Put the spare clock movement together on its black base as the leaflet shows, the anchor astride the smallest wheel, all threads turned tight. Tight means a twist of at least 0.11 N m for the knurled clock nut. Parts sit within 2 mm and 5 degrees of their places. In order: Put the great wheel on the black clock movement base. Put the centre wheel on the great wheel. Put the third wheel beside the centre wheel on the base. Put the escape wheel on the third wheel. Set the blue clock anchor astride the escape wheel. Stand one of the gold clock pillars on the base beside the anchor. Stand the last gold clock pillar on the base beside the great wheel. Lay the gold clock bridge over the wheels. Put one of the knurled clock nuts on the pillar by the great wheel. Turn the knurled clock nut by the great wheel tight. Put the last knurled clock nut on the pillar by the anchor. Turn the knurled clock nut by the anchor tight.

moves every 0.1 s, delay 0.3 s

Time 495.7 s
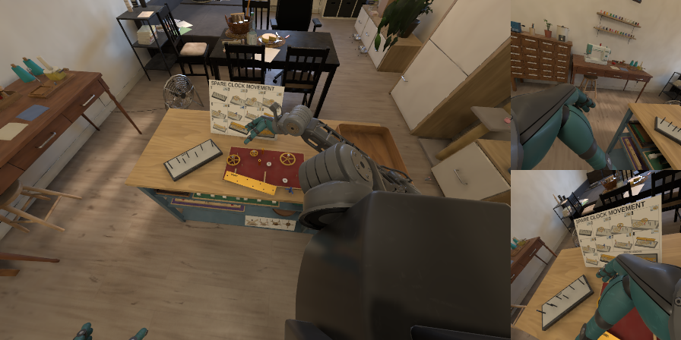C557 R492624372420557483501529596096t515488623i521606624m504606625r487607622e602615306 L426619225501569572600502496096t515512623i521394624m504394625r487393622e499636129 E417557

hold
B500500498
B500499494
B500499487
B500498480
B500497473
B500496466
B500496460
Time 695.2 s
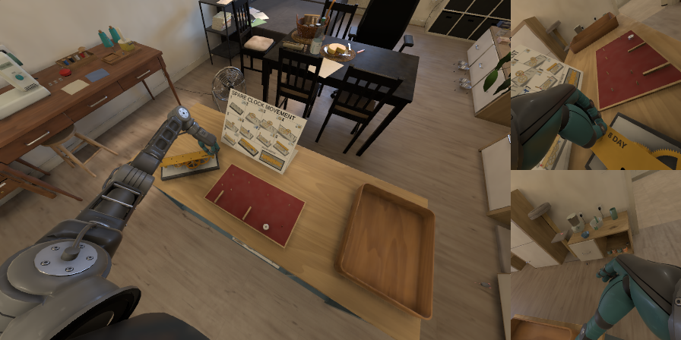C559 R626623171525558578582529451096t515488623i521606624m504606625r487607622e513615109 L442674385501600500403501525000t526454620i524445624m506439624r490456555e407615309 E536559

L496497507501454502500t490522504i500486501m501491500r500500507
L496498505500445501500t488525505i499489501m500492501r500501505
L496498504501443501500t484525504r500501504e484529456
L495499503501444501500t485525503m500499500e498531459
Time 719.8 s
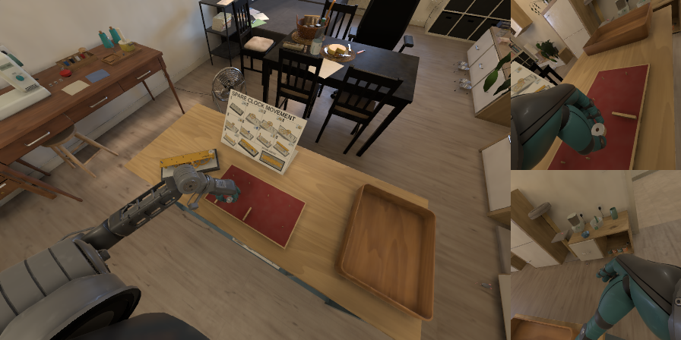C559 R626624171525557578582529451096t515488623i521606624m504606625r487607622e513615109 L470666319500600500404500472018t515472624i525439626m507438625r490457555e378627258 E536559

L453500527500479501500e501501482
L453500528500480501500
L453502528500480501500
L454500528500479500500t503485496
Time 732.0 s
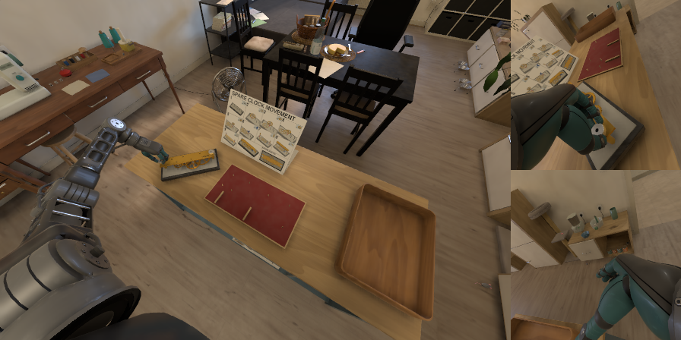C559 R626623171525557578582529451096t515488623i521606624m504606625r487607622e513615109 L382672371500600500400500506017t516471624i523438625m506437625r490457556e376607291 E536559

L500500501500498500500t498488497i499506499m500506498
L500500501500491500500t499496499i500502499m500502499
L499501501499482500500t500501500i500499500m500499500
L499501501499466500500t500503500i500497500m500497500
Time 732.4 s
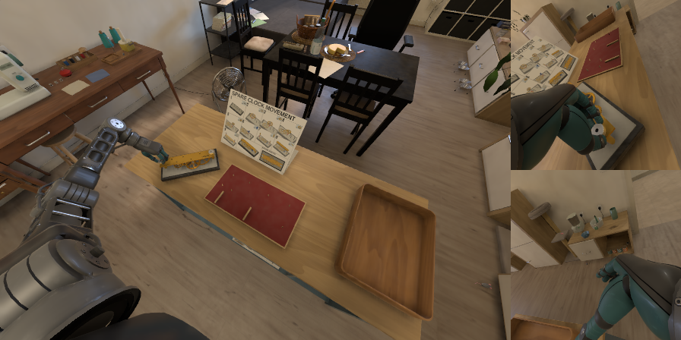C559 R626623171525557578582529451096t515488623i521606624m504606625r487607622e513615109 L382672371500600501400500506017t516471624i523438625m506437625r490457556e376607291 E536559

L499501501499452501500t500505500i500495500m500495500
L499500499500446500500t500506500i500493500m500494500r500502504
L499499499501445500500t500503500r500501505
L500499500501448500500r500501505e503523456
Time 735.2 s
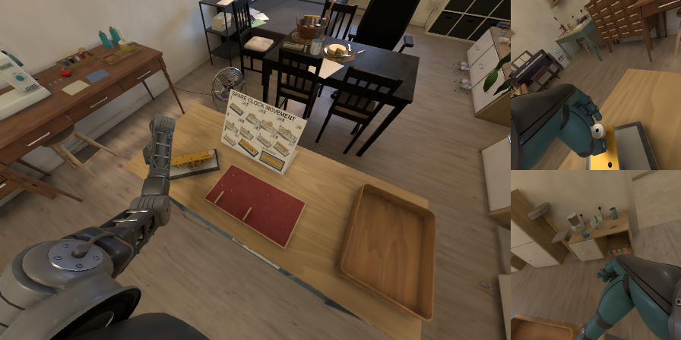C559 R626623171525557578582529451096t515488623i521606624m504606625r487607622e513615109 L382672371500600500586500552029t516476624i524430625m506431626r490460566e417633293 E536559

L500500500500518500500t500496500i500505500
L500501501500532500500t500501500i500501500m500502499
L500501500500546499500t500495499i499503499m500506498r500500499
L500501499500554499500t500491497i499505498m500508497r500500497e463510453
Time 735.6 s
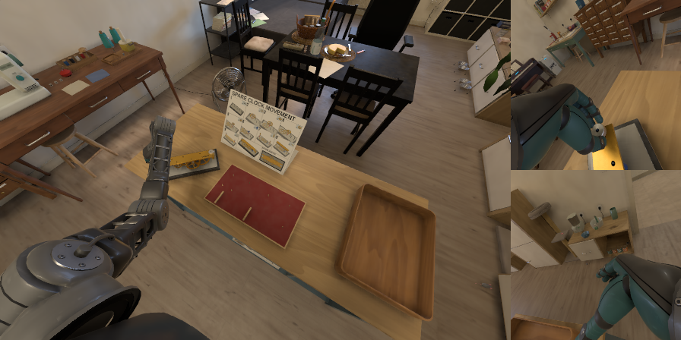C559 R626623171525557578582529451096t515488623i521606624m504606625r487607622e513615109 L382672371500600500592500540021t515471624i524436626m506434626r490460566e416635291 E536559

L500501499500556500500
L500501499500556500500t500489497r500500497
L499501499500555500500t500487497i499504499m500507498r500500497
L499501499500555499500t500486496i499505499m500508498r500500497e457484466
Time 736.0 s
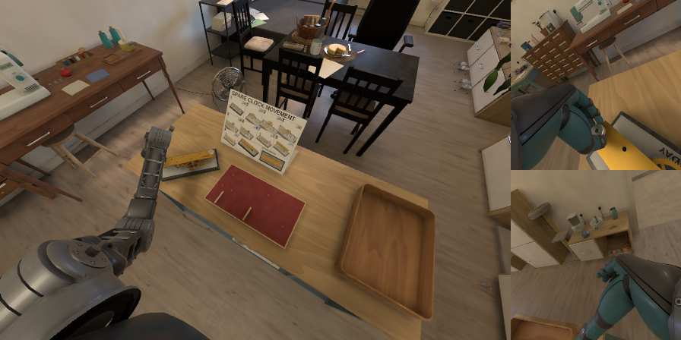C559 R626623171525557578582529451096t515488623i521606624m504606625r487607622e513615109 L382672371500600500597500476018t516471624i524439625m506436625r490460564e406639277 E536559

L498501499500555499500t499484495i499506498m500509497r500500497
L497501499500555499500r500499497
L497501499501555499500i499505498
L497501499501552499500r500499498
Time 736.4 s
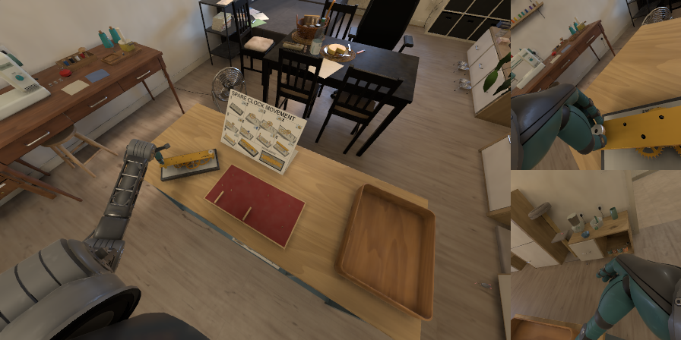C559 R626623171525557578582529452096t515488623i521606624m504606625r487607622e513615109 L383672371499600499552500414017t516470624i524439625m506436625r490460560e389636261 E536559

L496501500500549499500
L496501501500548499500e487479522
L497501501500548499500t498484495r500499499e496485530
L497501501500549499500
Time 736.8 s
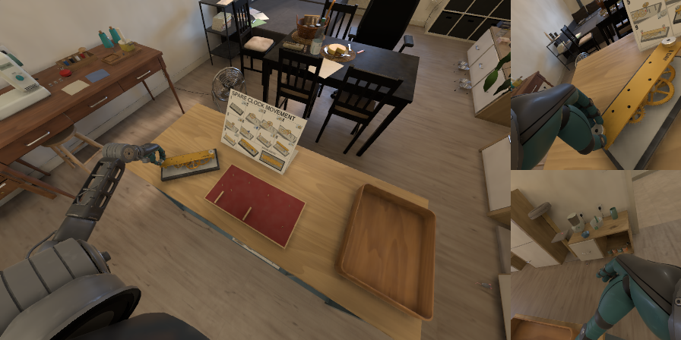C559 R626623171525557578582529452096t515488623i521606624m504606625r487607622e513615109 L383672371499600500478500402017t517470624i524439625m507436625r490458557e374624257 E536559

L498501502499552499500
L498501502499553499500
L499501502500551500500
L499500502500545500500
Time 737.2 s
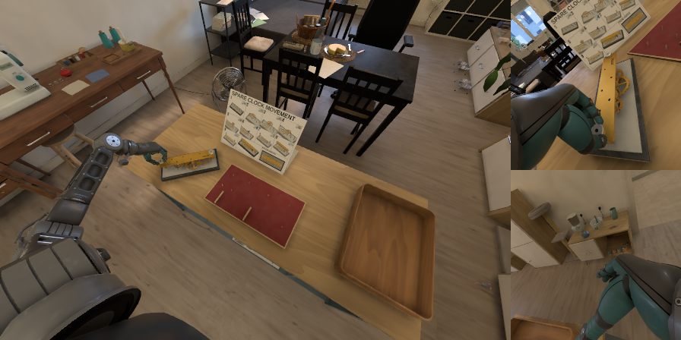C559 R626624171525558578582529451096t515488623i521606624m504606625r487607622e513615109 L383672371500600500421500439017t517470624i524439625m507437625r490458556e370616268 E536559

L499499502500528500500t496484495m499507497
hold
L500500502499502500500
hold
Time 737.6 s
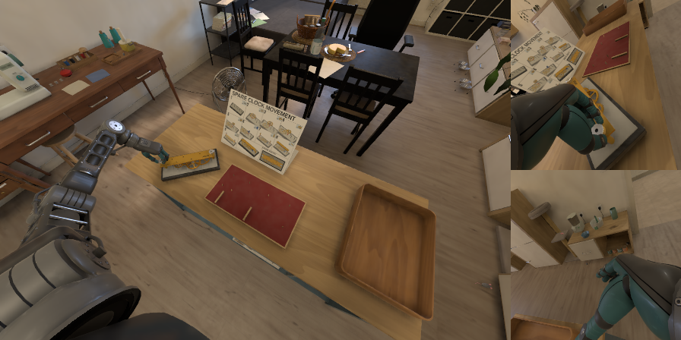C559 R626624171525558578582529451096t515488623i521606624m504606625r487607622e513615109 L382672371500600500400500501017t517470624i524439625m507437625r490457556e375608288 E536559

hold
L501500501500500500500
hold
hold
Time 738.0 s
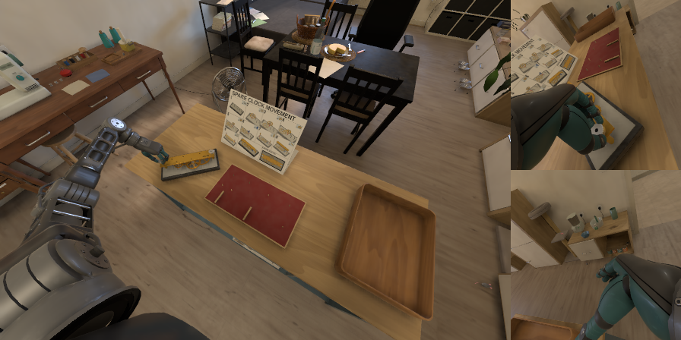C559 R626624171525558578582529451096t515488623i521606624m504606625r487607622e513615109 L382672370500600500400500506017t516470624i524439625m506436625r490457556e377607292 E536559

hold
L500500503500491500500t497487496i499504499m500507498
L500500503500481500500t499494498i500502499m500503499
L500500503500465500500t500501500i500499500m500499500
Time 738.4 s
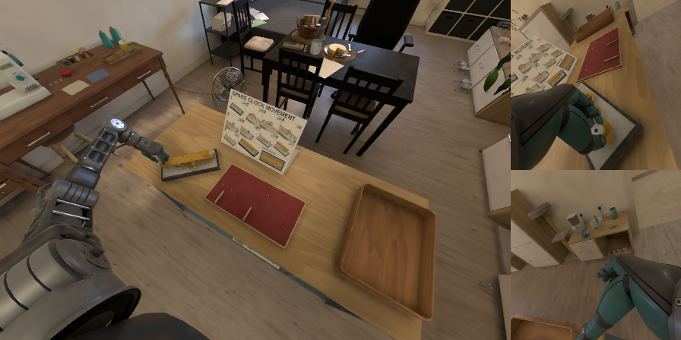C559 R626624171525558578582529451096t515488623i521606624m504606625r487607622e513615109 L382672370500600500400500507017t516470624i524439625m506436625r490457556e377607291 E536559

L500500502500451500500t500503500i500497500m500497500
L499500501500444500500t500504500i500496500m500495500
L499500500501444499500t499505500i500494500m500495500r500501504
L499499501501447499500t499503500r500502506e504524456
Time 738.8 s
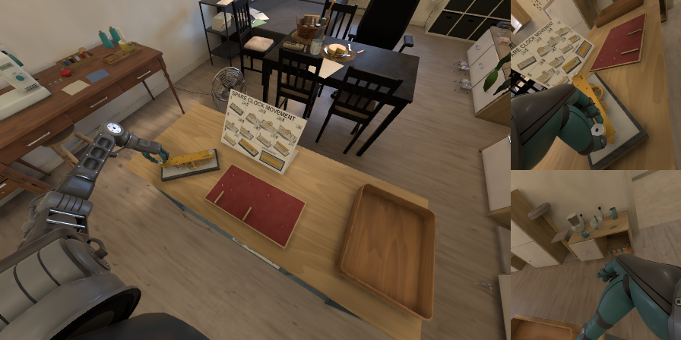C559 R626624171525557578582529451096t515488623i521606624m504606625r487607622e513615109 L382672371499600500404499474020t516472624i524437625m506435625r490457556e373610284 E536559

L499499501501449500500r500502506e511525465
L500499501500449500500i500498500r500501505
L501499500500450500500r500500504
L500500501500449500500e526528492
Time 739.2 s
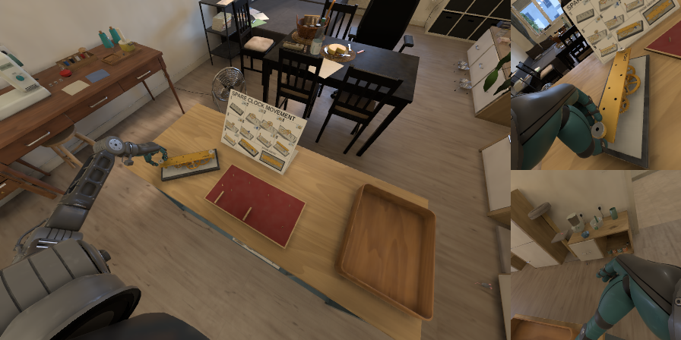C559 R626624171525557578582529451096t515488623i521606624m504606625r487607622e513615109 L382672371500600500448500414031t515476624i524431625m506430625r490459561e370618264 E536559

L501500501500447501500
L502500501500444501500
L501499501500443501500
L500500502500442501500
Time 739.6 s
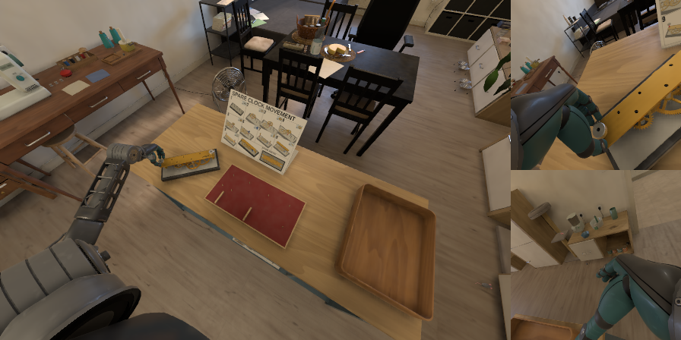C559 R626624171525557578582529451096t515488623i521606624m504606625r487607622e513615109 L382672371501600500517500401032t515477624i524430625m506430625r490460566e377628256 E536559

L500500501499442501500e542511540
L501500501499443501500
L500499501499443501500
L501500500499443500500
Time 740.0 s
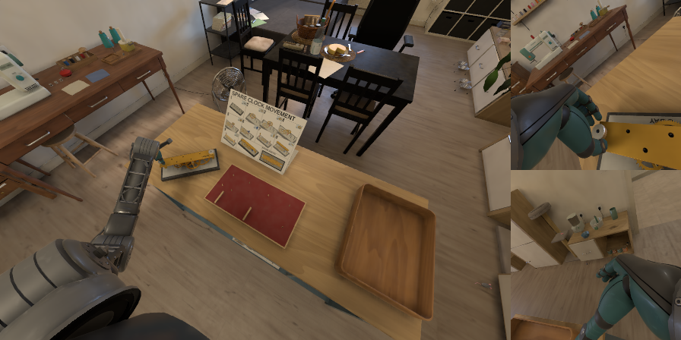C559 R626623171525557578582529451096t515488623i521606624m504606625r487607622e513615109 L382672371501600501583500444032t515477624i524430625m506430625r490460566e394638264 E536559

L501499500499442500500
L501499499498451500500e525479546
L501499500498472500500
L500500499498490500500
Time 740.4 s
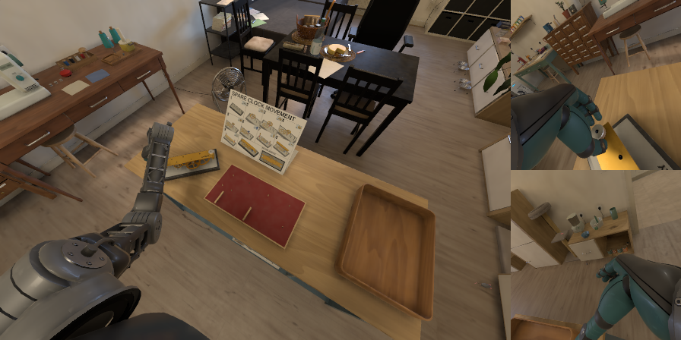C559 R626624171525557578582529451096t515488623i521606624m504606625r487607622e513615109 L382672371500600502598499520032t515477624i524430625m506430625r490460566e411639282 E536559

hold
hold
hold
L500500500500502500500t500497500i499502500m500503500
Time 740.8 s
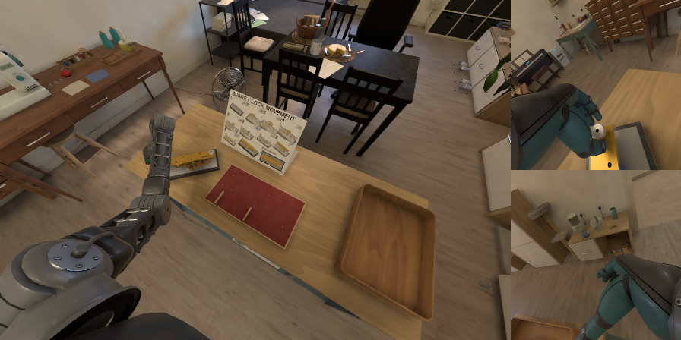C559 R626624171525557578582529451096t515488623i521606624m504606625r487607622e513615109 L382672371500600500585500553032t515477624i524430625m506430625r490460566e418633294 E536559

L500500500500504500500t500496500i499503500m500505500
L501500500500505500500t500496500
L500500500500507500500t500497500i500503500m500505500
L500500500500512500500t500497501i500503501m501500500
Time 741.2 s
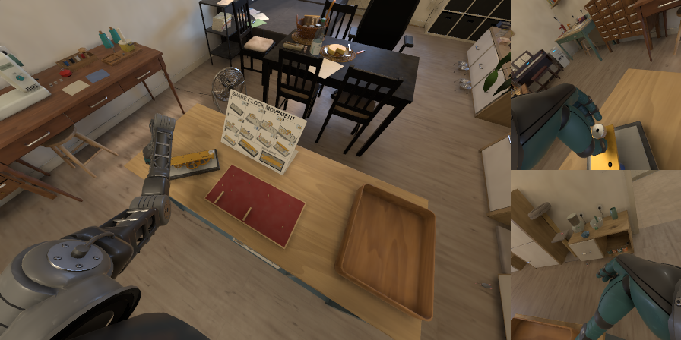C559 R626624171525557578582529451096t515488623i521606624m504606625r487607622e513615109 L382672371500600500586500552029t515475624i524431625m506431625r490460566e417633294 E536559

L500501500500519500500t500497501i500503501
L500501501500533500500t500496500i500504500m500499500
L500501500500546500500t500500499i500506500
L500501499500553500500t500495499i500503499m500503499e464511453
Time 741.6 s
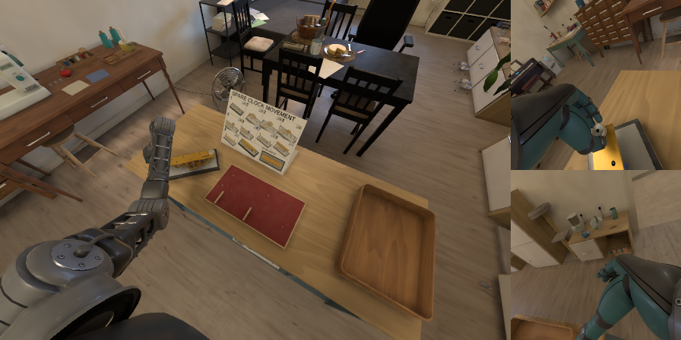C559 R626624171525557578582529451096t515488623i521606624m504606625r487607622e513615109 L382672371500600500592500540022t515471625i523434626m506434626r490460566e416635291 E536559

L500501498500555499500t500489497i500504498m500506498r500500498
L499501499500556499500t500482495i499506497m500508497r500500497
L498501499500556499500t500481494i499507498e458491459
L498501499501555500500t500482494r500500497
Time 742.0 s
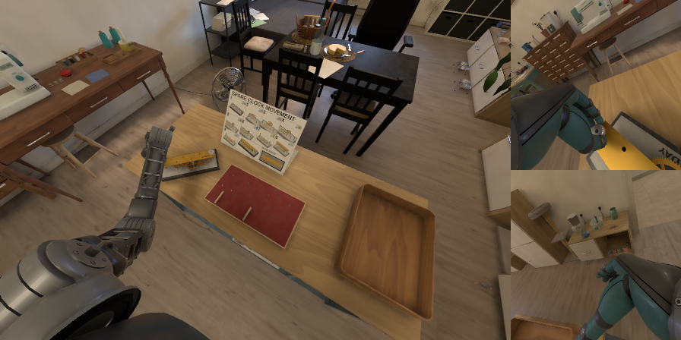C559 R626624171525557578582529451096t515488623i521606624m504606625r487607622e513615109 L382672371500600500597500476019t516470625i524438625m506434625r490460566e406639277 E536559

L497501499501555500500r500500497
L497501499501555499500i499505498
L496501500500555499500r500500497
L496501500500553499500
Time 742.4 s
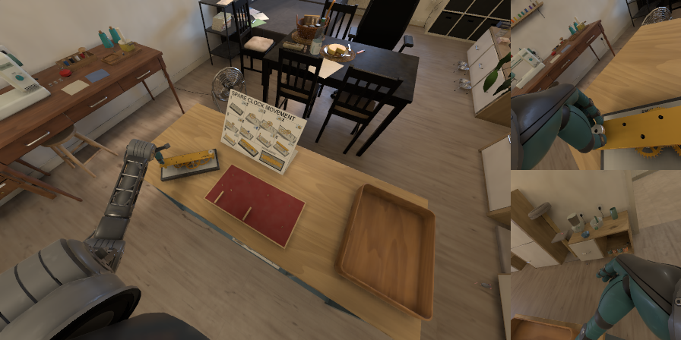C559 R626623171525557578582529451096t515488623i521606624m504606625r487607622e513615109 L383672371499600500552500414016t517469624i524439625m506435625r490459562e390636261 E536559

L496501501500550499500t498483495r500499497
L496501501500549499500e486478522
L496501502500549499500e495484530
L497501502501551499500r500499499
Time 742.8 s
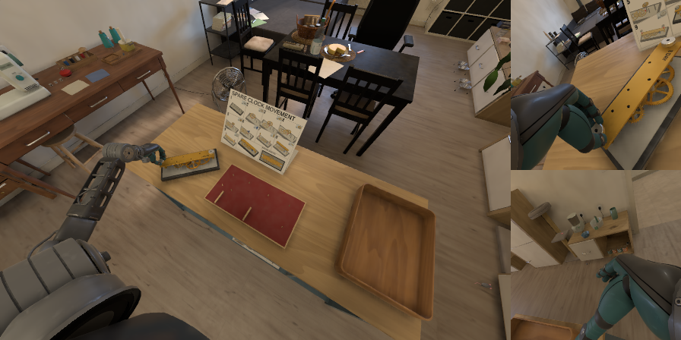C559 R626623171525557578582529452096t515488623i521606624m504606625r487607622e513615109 L383672370499600499478499402016t517469624i524439624m506435625r490459558e374624257 E536559

L498501502500554499500
L498501503500554499500
L499500503500551499500
L499500503500543500500
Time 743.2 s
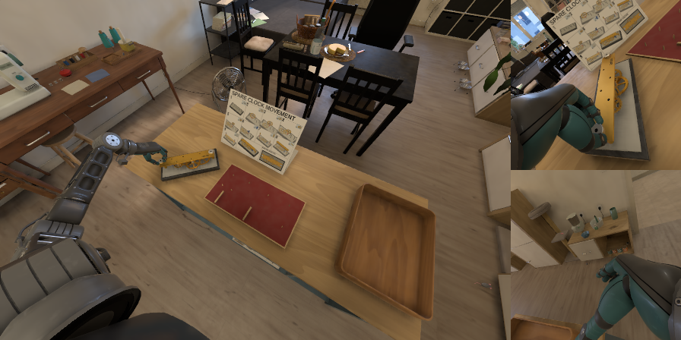C559 R626623171525558578582529451096t515488623i521606624m504606625r487607622e513615109 L383672370500600500420500440016t517469624i524439624m507435625r490458556e370616268 E536559

L499499503500526500500t496483494r499499499
hold
hold
hold
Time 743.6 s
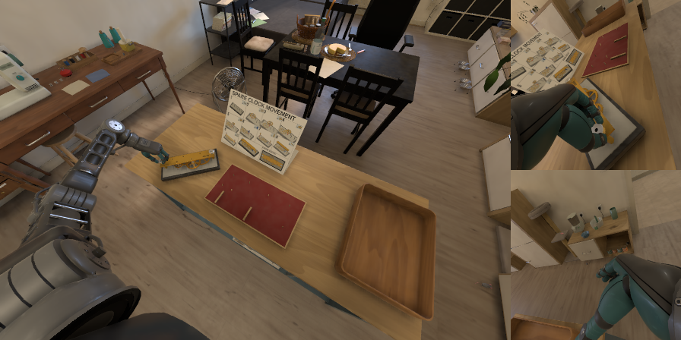C559 R626623171525558578582529451096t515488623i521606624m504606625r487607622e513615109 L382672370500600500400500502017t518468624i524438625m507435625r490458556e375608288 E536559

L501500501500500500500
hold
hold
hold
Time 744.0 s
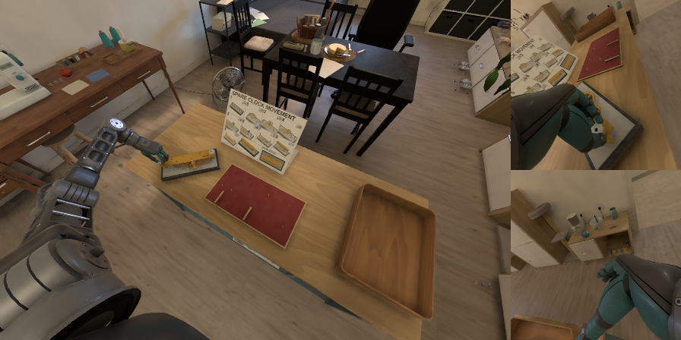C559 R626623171525558578582529451096t515488623i521606624m504606625r487607622e513615109 L382672370500600500400500506016t517468624i524438625m507434625r489457555e377607291 E536559

L501500503500492500500t498488496i499505499m500506498
L501501503500482500500t499496499i500502500m500502500
L502502503500465500500t500501500i500499500m500499500
L501501503500451500500t500503500i500496500m500497500
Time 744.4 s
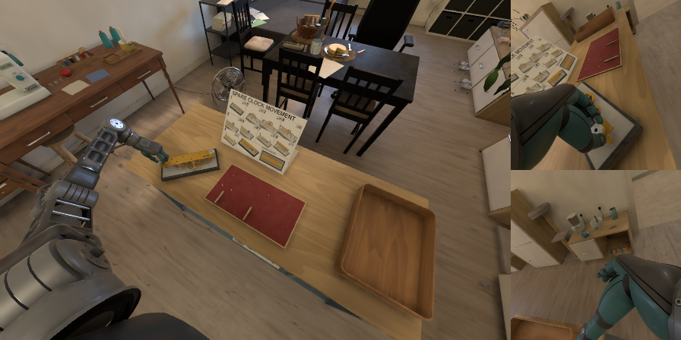C559 R626623171525557578582529451096t515488623i521606624m504606625r487607622e513615109 L382672370500600500400500503017t516468624i524438625m507434625r489457555e376607290 E536559

L500500501501444500500t500504500i500495500m500494500
L499499500501444500500t500505500i499494500m500496500r500502504
L499499500501447499500t500505499r501503506e504525456
L500499501501449499500t499503500r501502508e512526466
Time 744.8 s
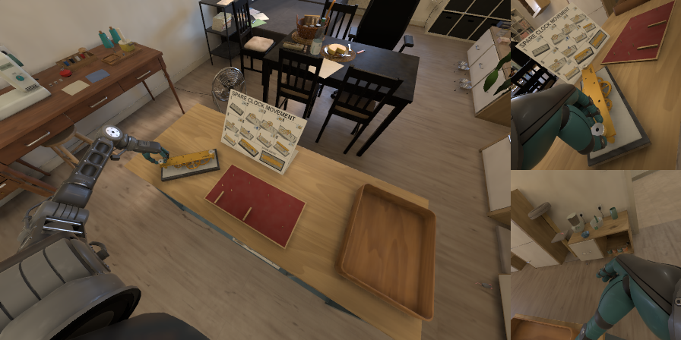C559 R626623171525557578582529451096t515488623i521606624m504606625r487607622e513615109 L382672371499600499411499455023t516473625i524435625m507432625r489457555e372612279 E536559

L501500501501449500500
L501499501500450500500r500500504
L500499501500449500500t500499500e526528492
L500500502500447501500
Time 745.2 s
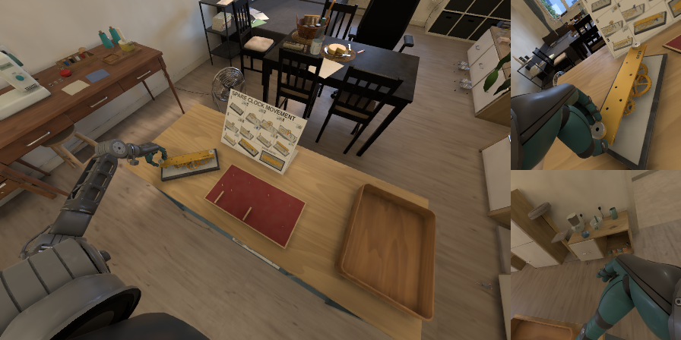C559 R626623171525557578582529451096t515488623i521606624m504606625r487607622e513615109 L382672371500600500464500407032t515477624i523430625m507429625r490460563e372621261 E536559

L501500501500444501500r500500501
L501499501500443501500
L500499501500442501500
L501500501500442501500
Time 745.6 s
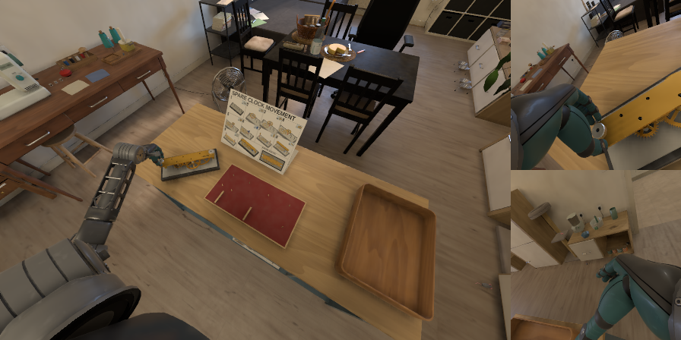C559 R626623171525557578582529451096t515488623i521606624m504606625r487607622e513615109 L382672371500600500536500407032t515477624i523430625m507429625r490460565e382631257 E536559

L501500501499443501500e540503545
L501500501499443501500
L500499501499443501500
L501499500499443500500
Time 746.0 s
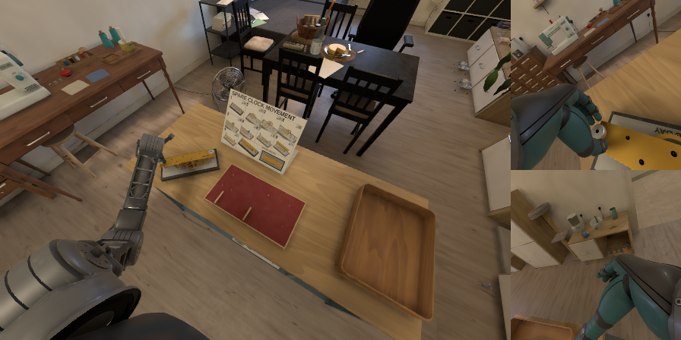C559 R626623171526557578582529451096t515488623i521606624m504606625r487607622e513615109 L382672371501600501596500471032t515477624i523430625m507429625r490460566e403640272 E536559

L501499499498451500500
L501499500498472500500
L500500499499490500500
hold
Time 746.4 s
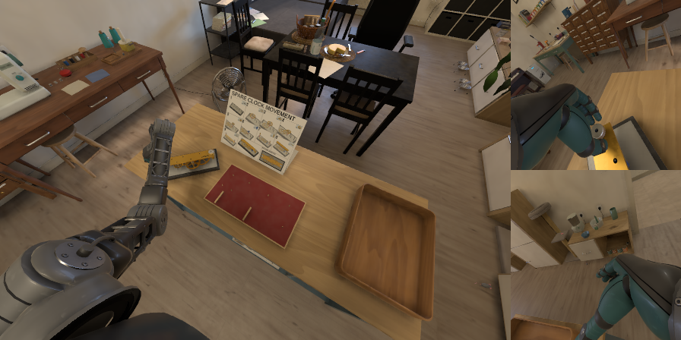C559 R626623171525557578582529451096t515488623i521606624m504606625r487607622e513615109 L382672371500600502592499539032t515477624i523430625m507429625r490460566e415637287 E536559

hold
hold
L501500501499502500500t500496500i500502500m500503500
L500501500499504500500t500495500i500503500m500505500
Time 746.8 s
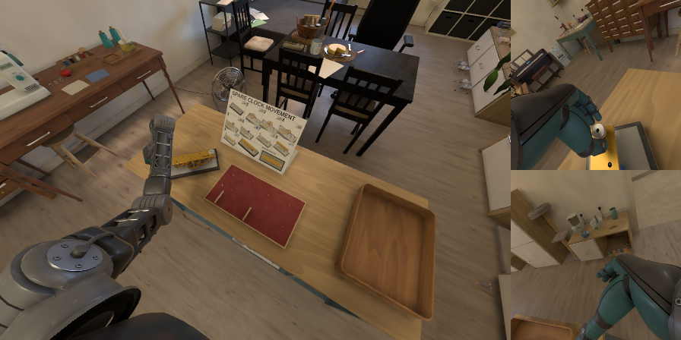C559 R626623171525557578582529451096t515488623i521606624m504606625r487607622e513615109 L382672371500600501585500553032t515477624i523430625m507429625r490460566e419633294 E536559

L500501500500505500500t500495500i500503500
L500500500500507500500t500496500i500503500m500505500
L501500500500512500500t500496500i500504500m499500500e491506489
L500500500500519500500t500496500
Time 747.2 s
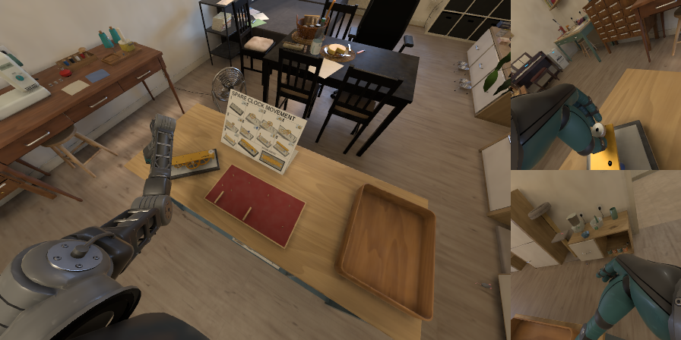C559 R626623171525557578582529451096t515488623i521606624m504606625r487607622e513615109 L382672371500600500587500549024t515472624i523433625m507433625r490460566e418634293 E536559

L500501500500533499500t500501500i500501501
L500501500500546499500t500495499i500501500m500505499r500500499
L500501499500553500500t500488496i499504498m500508497r500500497
L499501499500555500500t501483494i499507497m500509497e461504453
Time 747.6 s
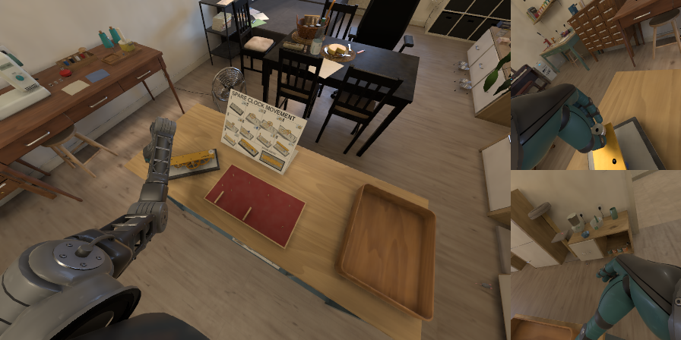C559 R626623171525557578582529451096t515488623i521606624m504606625r487607622e513615109 L382672371500600500595500531021t516470625i524435625m506433625r490460566e415636289 E536559

L499501499500556499500r500500497
L498500499501556499500t500484495m500509497r500500497
L498500500501555499500
L498500500501555499500t499484495r500500497e456477474
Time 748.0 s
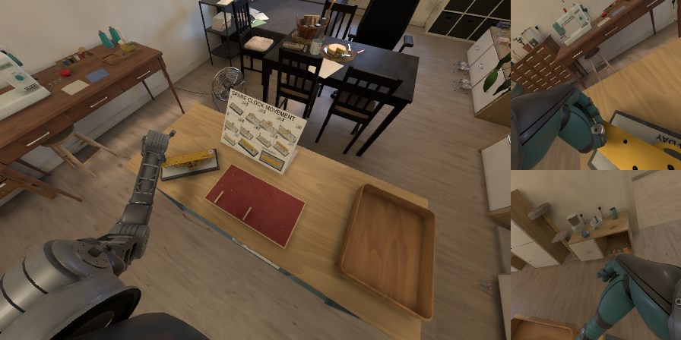C559 R626623171525557578582529451096t515488623i521606624m504606625r487607622e513615109 L383672371500600499586500449017t517468624i523438624m506435625r490460563e398639268 E536559

L497501500500555499500t498484495m500508498
L497501500501555499500i500504499r500499497
L497501501501552499500
L497501501501550499500e477474513
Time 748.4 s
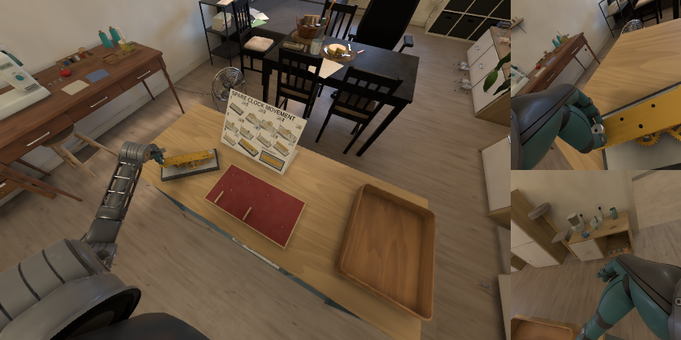C559 R626623171525557578582529451096t515488623i521606624m504606625r487607622e513615109 L383672371500600499534499406017t517469624i523438624m506435625r490459560e386634258 E536559

L497501501500549499500r500499498
L497501502500550499500
L498501502500551499500
L498501502500553499500
